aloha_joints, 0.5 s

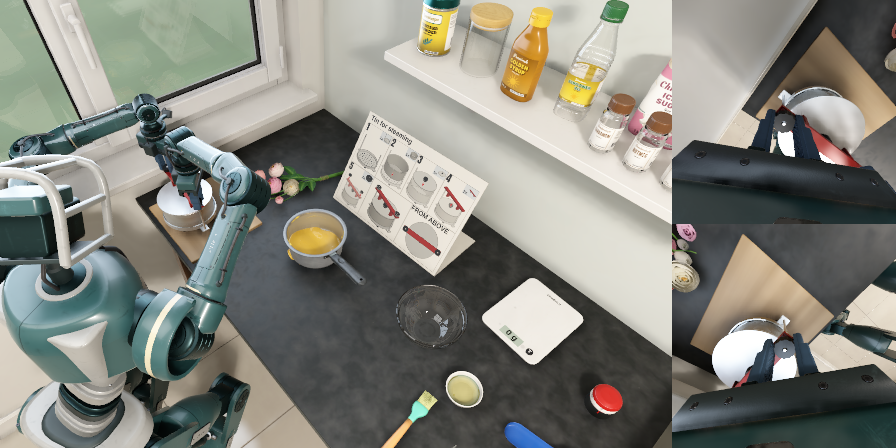R joints 120 4 -112 80 -57 79 133, 457 32 141, 0 0 -100, -92 -39 0, 27. L joints 101 34 -89 77 97 -98 -139, 544 196 141, 1 -1 -100, -4 -100 1, 25. Torso joints 257. Base. Camera -265 -668 1091, 62 24 -75, 38 -93 1
[1.754, 0.597, -1.552, 1.342, 1.689, -1.711, -2.425, 0.23, 2.088, 0.069, -1.954, 1.389, -0.988, 1.372, 2.326, 0.24, 0.257, 0.000, 0.000, 0.000]

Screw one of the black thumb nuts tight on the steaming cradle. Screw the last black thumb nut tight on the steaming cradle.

[1.738, 0.601, -1.527, 1.348, 1.677, -1.723, -2.894, 0.18, 2.132, 0.041, -2.023, 1.375, -0.925, 1.337, 2.767, 0.18, 0.257, 0.000, 0.000, 0.000]
